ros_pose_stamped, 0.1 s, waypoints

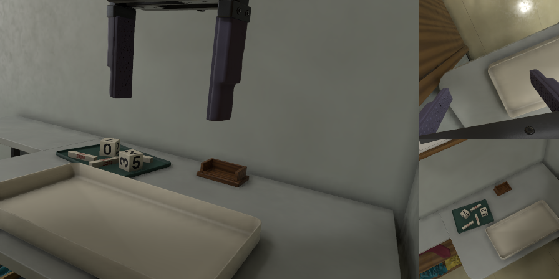R 620 -170 269, 0 0 -100, 0 100 0, 110. Base. Camera 417 -374 299, 78 58 -23, 61 -79 10
pose: {position: {x: 0.6198, y: -0.1698, z: 0.2689}, orientation: {x: 0.000, y: -1.000, z: 0.000, w: 0.000}}
gripper: {position: 0.1100}
base: {forward: 0.0000, left: 0.0000, turn_left: 0.000}

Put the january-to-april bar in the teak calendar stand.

pose: {position: {x: 0.6203, y: -0.1697, z: 0.2685}, orientation: {x: 0.000, y: -1.000, z: 0.000, w: 0.001}}
base: {forward: 0.0982, left: 0.0647, turn_left: 0.000}
